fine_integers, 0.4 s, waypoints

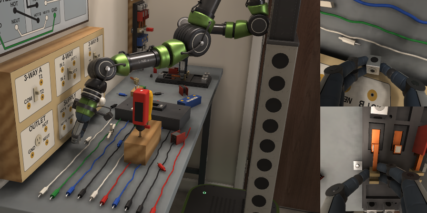R 313 -153 894, 0 -5 -100, 15 -99 5, 12, tips 0 -15 145, 12 13 146, -12 14 147. L 501 635 904, 37 -9 -92, -15 98 -15, 20, tips 0 19 145, 12 -18 146, -12 -18 147. Base. Camera -35 1703 1492, 22 -90 -38, -97 -25 4
31322,-15328,89366,30870,2393,-15,1152,0,-1468,14522,1152,1346,14625,-1151,1442,14691,50073,63453,90376,-2533,27541,-1709,1987,0,1888,14470,1152,-1806,14626,-1151,-1812,14667,0,0,0

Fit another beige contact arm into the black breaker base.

31341,-15310,88717,30867,2394,-10,0,0,-722,14273,1151,878,14475,-1151,592,14400,50079,63456,90383,-2533,27539,-1708,539,0,1151,14265,1152,-1097,14421,-1151,-1255,14522,-11,-8,0
